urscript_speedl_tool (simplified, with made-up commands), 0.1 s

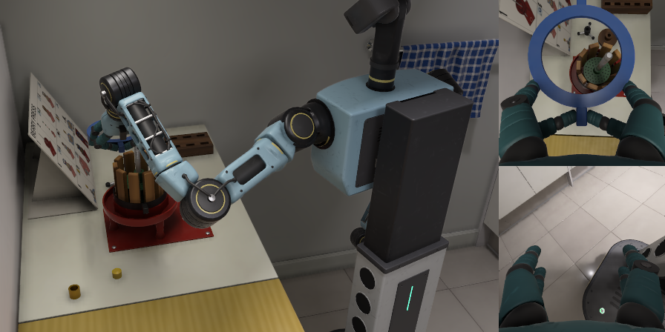R 536 1333 1457, 67 72 -20, -41 13 -90, 112, tips 19 -66 131, 19 66 131, -19 66 131, -19 -66 131. L -288 734 1284, -15 89 43, 95 1 30, 110, tips 18 62 131, 19 -64 131, -19 -12 109, -19 12 109. Base. Camera 1857, 2 52 85, 100 -3 0

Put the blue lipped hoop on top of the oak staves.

right: speedl(in_tool([0.000, 0.000, 0.000, 0.00, 0.00, 0.00]), a=5)
right: rq_move(0)
right: set_thumb([0.000, 0.000, 0.000])
right: set_index([0.000, 0.000, 0.000])
right: set_middle([0.000, 0.000, 0.000])
right: set_ring([0.000, 0.000, 0.000])
left: speedl(in_tool([-0.072, 0.073, 0.174, 0.00, 0.00, 0.00]), a=5)
left: rq_move(37)
left: set_thumb([0.000, 0.000, 0.000])
left: set_index([0.000, 0.000, 0.000])
left: set_middle([0.000, 0.000, 0.000])
left: set_ring([0.000, 0.000, 0.000])
set_base([0.000, 0.000, 0.00])
